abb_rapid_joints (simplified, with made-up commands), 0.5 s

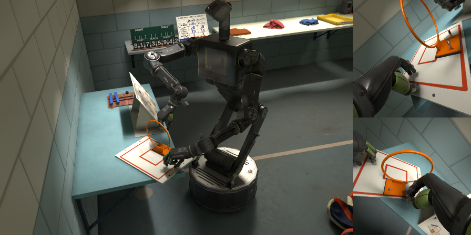R joints 89 13 -112 98 50 -82 115, 503 -27 825, 1 -1 -100, 94 -35 1, 4, tips 16 36 124, 23 56 125, 7 55 125, -10 43 56, -22 42 51. L joints 39 21 -31 54 88 -45 -67, 631 137 738, 26 -32 -91, -57 71 -41, 29, tips 16 -25 124, 24 -69 125, 6 -70 125, -10 -40 66, -22 -39 59. Torso joints 380. Base. Camera 1428 1037 1724, -59 -62 -51, -70 71 -6
T_ROB_R: MoveAbsJ [89.4,13.2,-111.6,97.6,49.8,-82.2,114.9], v10, fine, tool0;
T_ROB_R: g_MoveTo 3.8;
T_ROB_R: Set_thumb [15.6,36.5,124.2];
T_ROB_R: Set_index [23.3,55.6,125.4];
T_ROB_R: Set_middle [6.5,55.0,125.4];
T_ROB_R: Set_ring [-10.0,42.7,56.1];
T_ROB_R: Set_little [-21.8,41.5,51.0];
T_ROB_L: MoveAbsJ [39.4,21.1,-30.9,54.3,88.3,-44.9,-66.9], v10, fine, tool0;
T_ROB_L: g_MoveTo 29.2;
T_ROB_L: Set_thumb [15.7,-25.2,123.8];
T_ROB_L: Set_index [24.0,-69.3,125.3];
T_ROB_L: Set_middle [6.5,-69.5,125.0];
T_ROB_L: Set_ring [-10.0,-40.3,65.7];
T_ROB_L: Set_little [-21.6,-39.0,59.5];
Set_torso [380.3];
Set_base [0.0,0.0,0.0];

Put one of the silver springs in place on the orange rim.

T_ROB_R: MoveAbsJ [83.3,2.2,-111.4,77.2,50.7,-77.0,110.6], v200, fine, tool0;
T_ROB_R: g_MoveTo 0.0;
T_ROB_R: Set_thumb [15.2,47.7,120.3];
T_ROB_R: Set_index [22.4,50.1,123.5];
T_ROB_R: Set_middle [5.5,47.9,121.3];
T_ROB_R: Set_ring [-9.9,42.3,56.1];
T_ROB_R: Set_little [-21.4,41.5,51.0];
T_ROB_L: MoveAbsJ [39.0,20.7,-30.6,53.2,88.8,-44.8,-68.5], v20, fine, tool0;
T_ROB_L: g_MoveTo 42.7;
T_ROB_L: Set_thumb [15.3,-11.9,125.3];
T_ROB_L: Set_index [24.0,-69.5,125.3];
T_ROB_L: Set_middle [6.4,-69.7,125.1];
T_ROB_L: Set_ring [-10.1,-40.4,65.8];
T_ROB_L: Set_little [-21.3,-39.1,59.5];
